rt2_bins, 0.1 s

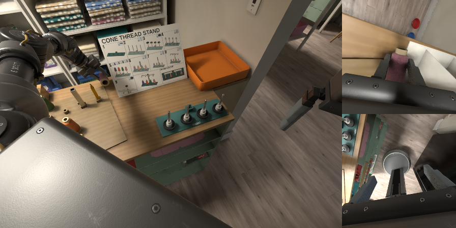R 361 -136 1269, 0 0 -100, 0 -100 0, 110. L 533 720 920, 40 -17 -90, 77 -47 43, 40. Base. Head 29 54. Camera 113 37 1524, 51 29 -81, 49 -87 0

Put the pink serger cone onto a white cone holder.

0 128 128 128 128 128 128 0 122 130 141 129 127 127 186 128 128 128 128 128
